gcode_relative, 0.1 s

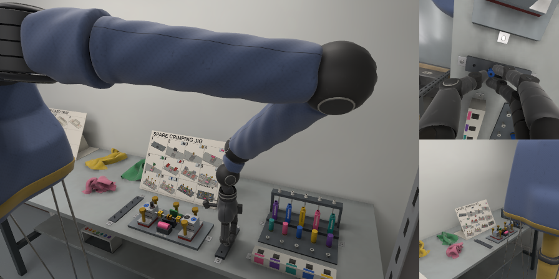R 436 -504 842, 0 0 -100, 98 17 0, 0, tips 0 -13 176, 15 16 179, -15 4 175. Base. Camera -276 -783 1543, 83 40 -38, 42 -91 -3

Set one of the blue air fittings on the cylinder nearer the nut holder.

G91 G1 X0.1 Y0.1 Z1.2 A0.0 B0.0 C0.0 S0.0
M100 (index) 0.0 -0.9 -0.9
